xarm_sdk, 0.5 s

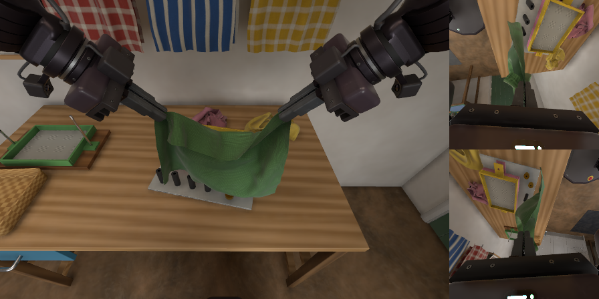R 419 -112 386, 21 57 -79, -97 0 -26, 2. L 421 117 385, 21 -57 -79, 97 0 26, 2. Base. Head 0 47. Camera 134 -1 597, 68 0 -73, 0 -100 0
right.set_servo_cartesian([418.9, -111.7, 385.5, -161.8, 33.6, -79.4])
right.set_gripper_position(13)
left.set_servo_cartesian([420.9, 117.1, 384.6, 162.0, 33.5, 79.6])
left.set_gripper_position(16)
base.move(0.0, 0.0, 0.0)
head.move(0.0, 47.0)

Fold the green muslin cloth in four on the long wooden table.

right.set_servo_cartesian([419.0, -110.9, 385.5, -161.8, 33.6, -79.4])
right.set_gripper_position(0)
left.set_servo_cartesian([420.9, 117.9, 384.5, 162.0, 33.5, 79.6])
left.set_gripper_position(0)
base.move(-14.4, 147.3, 0.0)
